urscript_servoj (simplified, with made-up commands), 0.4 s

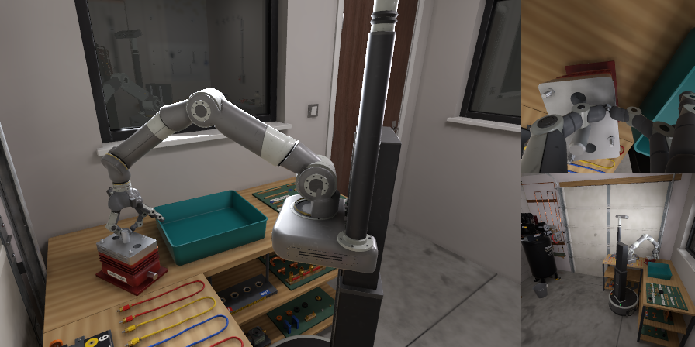R joints -5 53 -3 73 -14 64 96, 735 38 151, 0 0 -100, -38 -93 0, 6, tips 0 -16 159, 30 119 162, 0 13 160, -30 120 161. Torso joints 834. Base. Camera 9 858 753, 24 -90 -35, -97 -25 0
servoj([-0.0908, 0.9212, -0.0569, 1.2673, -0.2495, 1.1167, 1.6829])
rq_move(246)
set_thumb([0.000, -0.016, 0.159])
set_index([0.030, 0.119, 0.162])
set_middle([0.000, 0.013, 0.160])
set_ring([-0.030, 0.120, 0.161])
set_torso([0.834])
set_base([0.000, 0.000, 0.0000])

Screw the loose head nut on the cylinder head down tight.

servoj([-0.1777, 0.9300, -0.2024, 1.2693, -0.1098, 1.1264, 2.3212])
rq_move(255)
set_thumb([0.000, -0.010, 0.155])
set_index([0.030, 0.106, 0.171])
set_middle([0.000, 0.003, 0.155])
set_ring([-0.030, 0.107, 0.170])
set_base([0.000, 0.000, -0.0001])
